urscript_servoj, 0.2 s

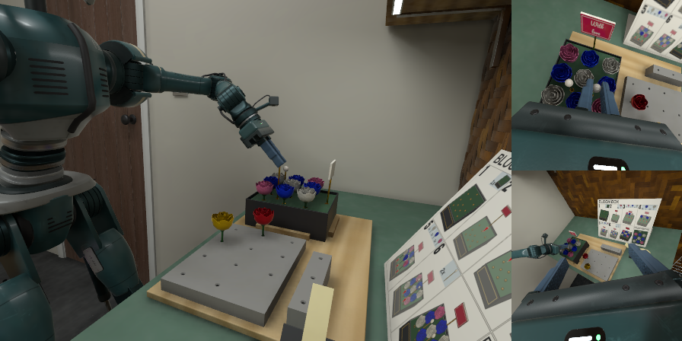R joints 67 63 -9 127 -85 88 30, 397 -232 492, 69 52 -50, 54 -83 -12, 110. L joints 86 59 -97 120 -138 65 73, 525 231 181, 68 -1 -73, -1 -100 0, 15. Torso joints 415. Base. Camera 689 -475 322, -30 93 -23, 95 32 4
servoj([1.1630, 1.1005, -0.1565, 2.2106, -1.4838, 1.5396, 0.5218]) # right
rq_move(0) # right
servoj([1.5047, 1.0307, -1.6871, 2.0972, -2.4016, 1.1335, 1.2784]) # left
rq_move(221) # left
set_torso([0.415])
set_base([0.000, 0.000, 0.0000])

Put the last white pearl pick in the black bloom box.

servoj([1.1429, 1.1068, -0.1464, 2.2190, -1.4849, 1.5304, 0.5192]) # right
servoj([1.4626, 1.0240, -1.6924, 2.0856, -2.4487, 1.1157, 1.2984]) # left
rq_move(227) # left
set_torso([0.418])
set_base([0.000, 0.000, 0.0001])
